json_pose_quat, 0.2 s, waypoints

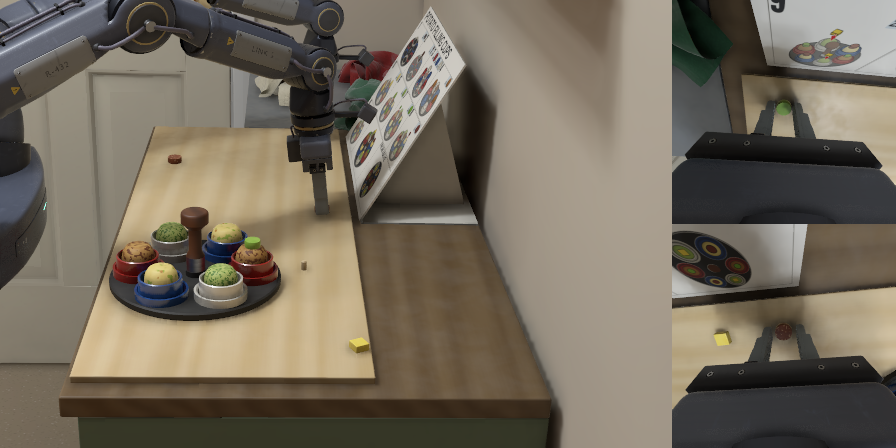R 611 100 27, 12 -1 -99, -1 -100 0, 34. L 620 470 26, 0 0 -100, -1 -100 0, 26. Base. Camera 532 -1518 682, 6 92 -39, 100 -5 3
{"right": {"position": [0.611, 0.100, 0.027], "rotation": [0.003, 0.998, -0.005, 0.060], "gripper": 0.034}, "left": {"position": [0.620, 0.470, 0.026], "rotation": [0.002, -1.000, 0.004, -0.001], "gripper": 0.026}, "base": [0.000, 0.000, 0.000]}

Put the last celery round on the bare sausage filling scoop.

{"left": {"position": [0.620, 0.469, 0.025], "rotation": [0.000, -1.000, 0.004, 0.001], "gripper": 0.022}}
